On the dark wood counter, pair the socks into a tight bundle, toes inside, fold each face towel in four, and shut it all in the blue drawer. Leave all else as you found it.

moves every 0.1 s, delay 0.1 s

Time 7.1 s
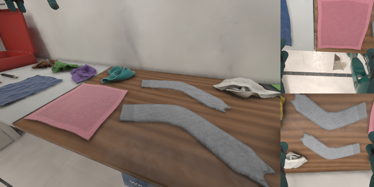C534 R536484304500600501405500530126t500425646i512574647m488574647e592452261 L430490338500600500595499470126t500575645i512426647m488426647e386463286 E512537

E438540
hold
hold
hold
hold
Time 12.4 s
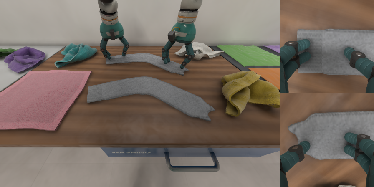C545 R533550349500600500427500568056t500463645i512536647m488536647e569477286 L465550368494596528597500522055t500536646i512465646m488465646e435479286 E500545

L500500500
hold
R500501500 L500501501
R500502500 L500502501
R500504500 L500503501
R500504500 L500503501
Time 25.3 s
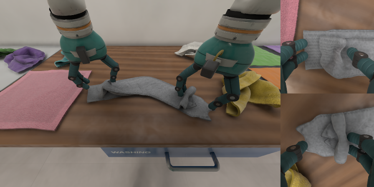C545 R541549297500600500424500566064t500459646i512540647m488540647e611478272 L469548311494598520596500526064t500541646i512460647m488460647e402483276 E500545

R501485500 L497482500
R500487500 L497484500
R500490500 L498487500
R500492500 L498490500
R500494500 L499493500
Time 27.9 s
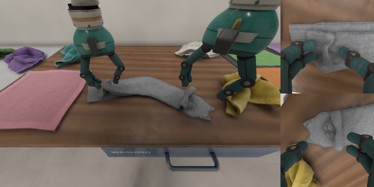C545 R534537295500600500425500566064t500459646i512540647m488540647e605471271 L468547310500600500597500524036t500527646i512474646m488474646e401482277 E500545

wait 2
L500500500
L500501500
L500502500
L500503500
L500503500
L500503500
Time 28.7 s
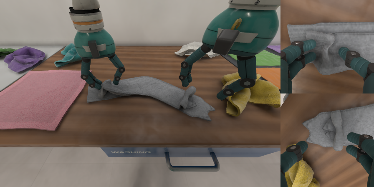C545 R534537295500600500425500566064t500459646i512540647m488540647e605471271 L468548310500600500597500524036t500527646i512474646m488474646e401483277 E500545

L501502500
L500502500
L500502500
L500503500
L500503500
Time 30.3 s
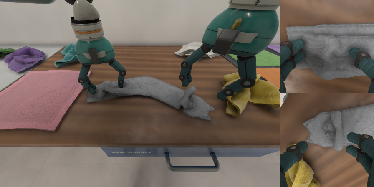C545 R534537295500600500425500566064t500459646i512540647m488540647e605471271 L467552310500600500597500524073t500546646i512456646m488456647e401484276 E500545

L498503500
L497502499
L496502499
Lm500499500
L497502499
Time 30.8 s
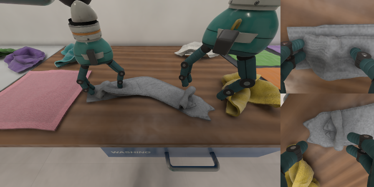C545 R534537295500600500425500566064t500459646i512540647m488540647e605471271 L466552309501600501597499524074t500547646i512456646m488456647e399484276 E500545

L496502499m500498500
L496502499t500499500i500499501
L496502499
L496502499t500498499
Lm500498500
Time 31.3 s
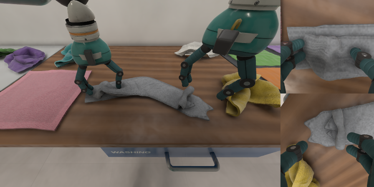C545 R534537295500600500425500566064t500459646i512540647m488540647e605471271 L465552309501600501597499524074t500547646i512456647m488456646e398484275 E500545

L498502500t500498500
Li500498500m500498500
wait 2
L499496500
L498491500
L498483500
L497476500t500501500i500501499m500501500
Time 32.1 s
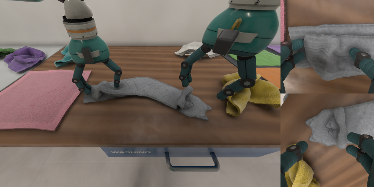C545 R541539297500600500424500566064t500459646i512540647m488540647e612474273 L470552311500600500597500524074t500545645i512454647m488454646e404485277 E500545

L494473500500500499500i500501500
L491475500500501497500
L485476501500502496500
L480477500499502496500
L475478500499502496500
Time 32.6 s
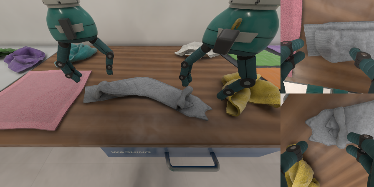C545 R534537295500600500425500566064t500459646i512540647m488540647e605471271 L460537309504600501597496523074t500546645i512455647m488455646e391476273 E500545

L471480501500502496500
L466482501500501496500
L463485501499501496500
L462488501499502496500
L464491501500502497500
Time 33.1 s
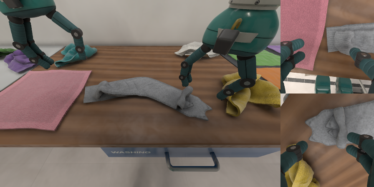C545 R534537295500600500425500566064t500459646i512540647m488540647e605471271 L443526309512599500597488520074t500546645i512455647m488455646e378469263 E500545

L469495501500501497500
L474497501
L480499501500501499500
L486500501500501499500
L493500500
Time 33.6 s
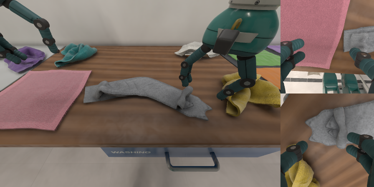C545 R534537295500600500425500566064t500459646i512540647m488540647e605471271 L428523310517599500597484518074t500546645i512455647m488455646e369465253 E500545

L498500500
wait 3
R499501500t500496500i500504500m500505500
R499503499501499501500t500488500i500513500m500513500
R499505499501498502500t500484500i500517500m500517500
R499507498502498503500
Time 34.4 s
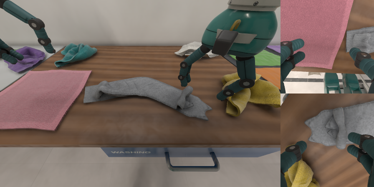C545 R534537295499600501424499565071t500455646i512543647m488544647e605471271 L426523310517599500597483518074t500546645i512455647m488455646e368464252 E500545

R499509498503497503500
R499510498502497503500
R499510500
R500511500
R500511500
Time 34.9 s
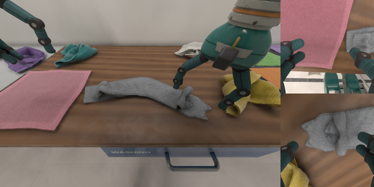C545 R533543294495600504422493562097t500443646i512557647m488557647e607475268 L426523310517599500597483518074t500546645i512455647m488455646e368464252 E500545

R500511500
R500510500501500500500
R500508500
R500507500
R500506500
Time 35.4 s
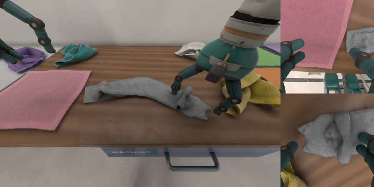C545 R533547294495600504422493562097t500443646i512557647m488557647e607477268 L426523310517599500597483518074t500546645i512455647m488455646e368464252 E500545

R500504500
R500502500
hold
hold
hold
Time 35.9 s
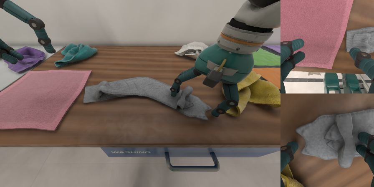C545 R533549294495600504422493562097t500443646i512557647m488557647e606478268 L426523310517599500597483518074t500546645i512455647m488455646e368464252 E500545

R500501500
hold
R500502500
R499502500
R499502500
R500502500
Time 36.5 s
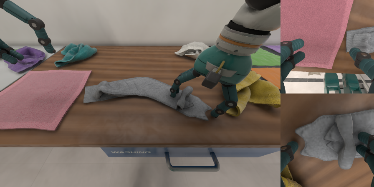C545 R533550294495600504422493562097t500443646i512557647m488557647e606479268 L426523310517599500597483518074t500546645i512455647m488455646e368464252 E500545

hold
R500502500
hold
hold
hold
hold
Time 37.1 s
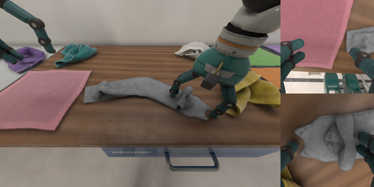C545 R533551294495600504422493562097t500442646i512557647m488557647e606479268 L426523310517599500597483518074t500546645i512455647m488455646e368464252 E500545

R500502500t500499500
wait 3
R501501499
hold
hold
R500502500
hold
hold
R500502501t500505500i500496500m500496500
R499502502i500495500
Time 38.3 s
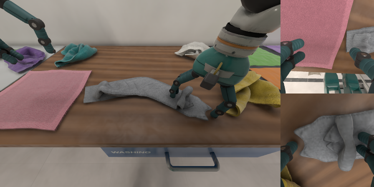C545 R533551294495600504422494562098t500442646i512557647m488557647e606479268 L426523310517599500597483518074t500546645i512455647m488455646e368464252 E500545

R498502502500499501500t500506500m500496500
R497501503i500495500m500495500
R497501503501500502500i500495500
R497501502t500504500i500495500m500495500
R497501502t500505500i500495500m500495500
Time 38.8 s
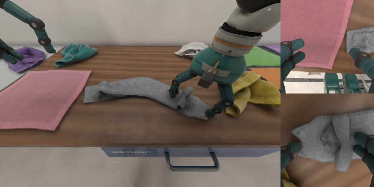C545 R532551295495600504421494561090t500444645i512551647m488551647e605479269 L426523310517599500597483518074t500546645i512455647m488455646e368464252 E500545

R497501503502500502500t500506501i500495500m500495500
R497501503t500506501i500495500m500495500
R497501502t500507501i500495500m500495500
R497502502501500502500i500495500m500495500
R497502503502500502500t500507500i500495500m500495500
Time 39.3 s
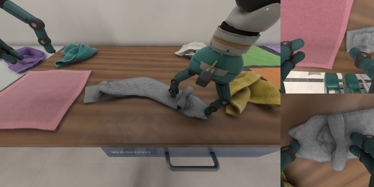C545 R531551296494600505421492561081t500447645i512544647m488545647e604480269 L426523310517599500597483518074t500546645i512455647m488455646e368464252 E500545

R497502503502500503500t500508500i500495500m500495500
R496502503502500503500t500508500i500495500m500495500
R497502502t500508500i500495500m500495500
R496502502502500503500t500508501i500495500m500495500
R496502503t500508501i500495500m500495500
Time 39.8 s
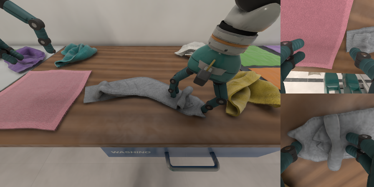C545 R530551297492599506421489561070t500450645i512537647m488538647e604480269 L426523310517599500597483518074t500546645i512455647m488455646e368464252 E500545

R497502503502500503500i500495500m500495500
R497503503503500504500i500495500m500495500
R497503503503500504500i500495500m500495500
R496504503503500504500i500495500m500495500
R496504503503500504500t500501500i500495500m500495500
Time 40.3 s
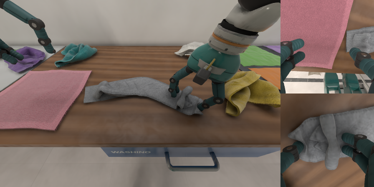C545 R528550298488599509422485561061t500453645i512530647m488531647e605480268 L426523310517599500597483518074t500546645i512455647m488455646e368465252 E500545

R496504503504500505500t500501500i500495500m500495500
R496505503504500506500i500495500m500495500
R496505503504500506500i500495500m500495500
R496506503504500506500t500505501i500495500m500495500
R496506503505500507500t500505501i500495500m500495500
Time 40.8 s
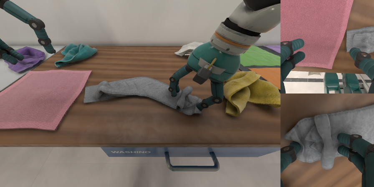C545 R527549299483598513423479560059t500446644i512523647m488523647e607481267 L426523310517599500597483518074t500546645i512455647m488455646e368465253 E500545

R496507503506500508500i500495500m500495500
R496508504507501510500t500507502i500495500m500495500
R496510504508501511500i500495500m500495500
R495511504509500513500t500509502i500495500m500495500
R495513504510500514500i500495500m500495500
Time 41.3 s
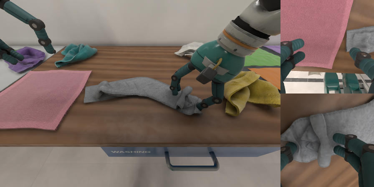C544 R526548300476595519425469559059t500441643i512516647m488517647e610481264 L426523310517599500597483518074t500546645i512455647m488455646e368465253 E500545

R495515504509500512500i500495500m500495500
R495516504i500495500m500495500
Ri500495500m500494500
Ri500495500m500494500
Ri500495500m500494500
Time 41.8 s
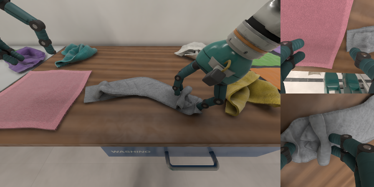C544 R526547300471593524427462556053t500439642i512510647m488510647e613481261 L426524310517599500597483518074t500546645i512455647m488455646e368465253 E500545

Ri500495500m500494500
Ri500494500m500494500
Ri500494499m500495499
Rt500518503i500496498m500496498
Rt500527502i500492495m500491495
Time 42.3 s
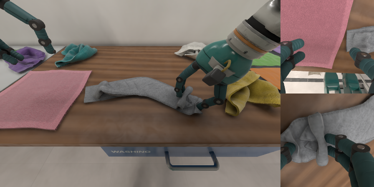C544 R526547300471593524426462556045t500439642i512501647m488501647e613481261 L426523310517599500597483518074t500546645i512455647m488455646e368465253 E500545

Rt500535501i500488493m500487493
Rt500531499i500488493m500487493
Rt500520498i500489495m500489495
Rt500512498m500493497
Rt500511498
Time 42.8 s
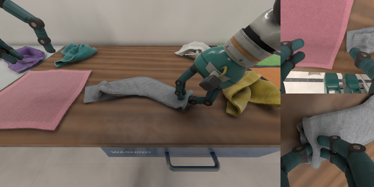C545 R532552302467591526428458555002t500472642i512492641m488492642e620486261 L432526312517599500597483518074t500546645i512455647m488455646e375467254 E500545

Rt500511498i500493497
Rt500511498
Rt500511498
Rt500511498
hold
Rt500511497
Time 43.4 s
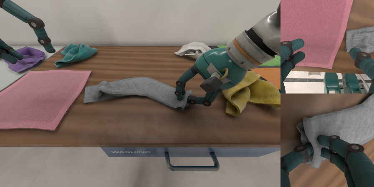C545 R525549301465589528429455555001t500474643i512492643m488492643e614484258 L426523310517599500597483518074t500546645i512455647m488455646e368464252 E500545

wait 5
R499504501
R499501501499500500500
R499496501498500498500
R500491500497500497500
R500489500495500496500t500512497
R500492500494500494500
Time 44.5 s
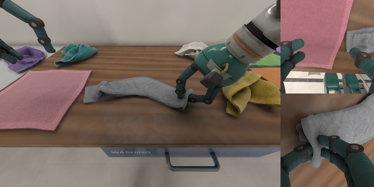C545 R532550303467591525428459556001t500473643i512492643m488492643e620485262 L432526312517599500597483518074t500546645i512455647m488455646e375467254 E500545

R499495500494500492500t500502501i500504502m500503502
R498497501493500491500t500511498i500498499m500498499
R498497502492500491500t500519494i500492495m500492495
R497498502492500491500t500503500i500501501m500501501
R497499502493500491500t500511497i500496497m500496497
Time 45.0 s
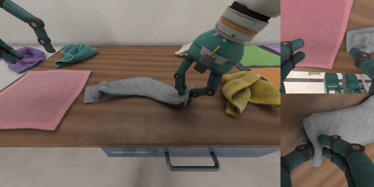C545 R531547303482598512423478560001t500476644i512494644m488494644e611481272 L432526312517599500597483518074t500546645i512455647m488455646e375467254 E500545

R496499503493500490500t500504500i500501501m500501501
R496499504493500490500t500512497i500495497m500495497
R496499504493500491500t500519493i500489494m500489494
R496500503493500492500t500504499i500500499m500499499
R496500503494500493500t500512496i500494497m500494497
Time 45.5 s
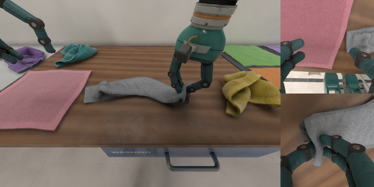C545 R523543302500600499421500562000t500478645i512495644m488495645e592477278 L426523310517599500597483518074t500546645i512455647m488455646e368464252 E500545

R496500502495500494500t500520492i500489493m500489493
R497500502496499495500m500488493
R498500501497499496500
R499500501i500489494
R499501501499500499500
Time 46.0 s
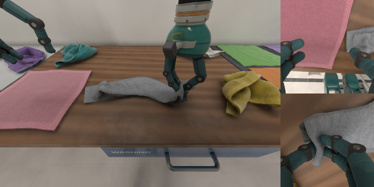C545 R522543303509599492422512561000t500479645i512495644m488496645e586476281 L426523310517599500597483518074t500546645i512455647m488455646e368464252 E500545

hold
hold
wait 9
R499499500499500499500
R498497501499500497500
R496496503498500494500
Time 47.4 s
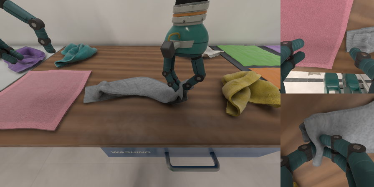C545 R521543303510599490422514561000t500479645i512495644m488496645e585476282 L426523310517599500597483518074t500546645i512455647m488455646e368464252 E500545

R494496504497499492500
R492495505496499491500
R491495506495499490500
R490497507495499489500e465493509
R489499507496499488500e462489509
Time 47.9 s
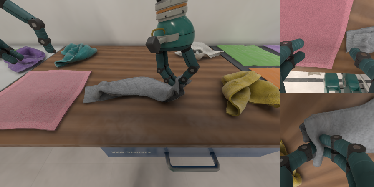C545 R518540306525596484424529559000t500479645i512495644m488496644e572474286 L426523310517599500597483518074t500546645i512455647m488455646e368464252 E500545

R489500507496499488500e460488507
R488500508496498489500e458489504
R486501509497497490500e455491501
R485504510497497489500e451495497
R486506510497496489500e449501493
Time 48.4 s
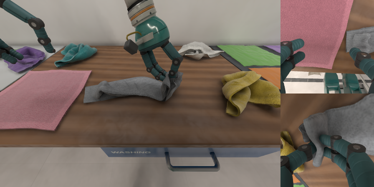C545 R519543312545587479431549553000t500479645i512495644m488496644e557471291 L432526312517599500597483518074t500546645i512455647m488455646e375467254 E500545

R486507509497496490500e451508489
R489507507498498492500
R492508505498499494500
R495508505498499496500
R496508503498499497500
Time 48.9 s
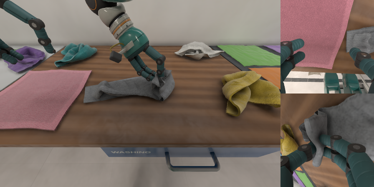C545 R513546316560576476438563547000t500478645i512495644m488495644e532476285 L432526312517599500597483518074t500546645i512455647m488455646e375467254 E500545

R497507502
R498505501500500499500
R499502501500500499500
hold
hold
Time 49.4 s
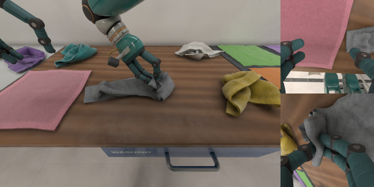C545 R512549317563574475440566545000t500478645i512495644m488495644e522482278 L432526312517599500597483518074t500546645i512455647m488455646e375467254 E500545

hold
hold
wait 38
R499501499500499501500
R498502499501499502500
R498502499502499502500
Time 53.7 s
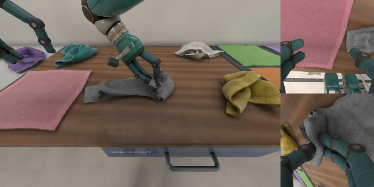C545 R511549317563574476440566545000t500478645i512495644m488495644e522482279 L432526312517599500597483518074t500546645i512455647m488455646e375467254 E500545

R497503499502498503500
R496504499502498504500
R496504499502498505500
R496504499502498504500
R497503499502499503500
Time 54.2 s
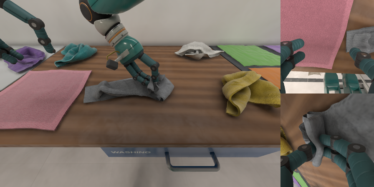C545 R510551316559579481434560545000t500478645i512495644m488495644e529479283 L432526312517599500597483518074t500546645i512455647m488455646e375467254 E500545

R497502500501499502500
R498501500501499502500
R499501500
hold
hold
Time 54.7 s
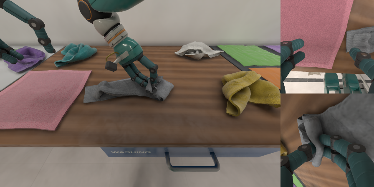C545 R508552316556581484431556546000t500479645i512495644m488495644e532478284 L432526312517599500597483518074t500546645i512455647m488455646e375467254 E500545

hold
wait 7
R500499500500500501500t500516494i500494496m500494496
R500498499500500502500t500506498i500511501m500510501
R500498499501500503500t500496500i500527502m500527502
R501499500501499503500t500492501i500524502m500524502
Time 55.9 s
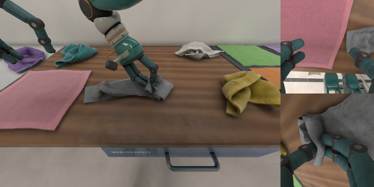C545 R508551316554583484430555546002t500480644i512500644m488500645e533477285 L432526312517599500597483518074t500546645i512455647m488455646e375467254 E500545

R501499500500499503500t500489502i500527502m500528501
R500498499500500503500t500494501i500517501m500515500
R500499499501500503500i500516501m500511500
R500500500501500503500i500513501m500507501
R500500500500500503500i500512501
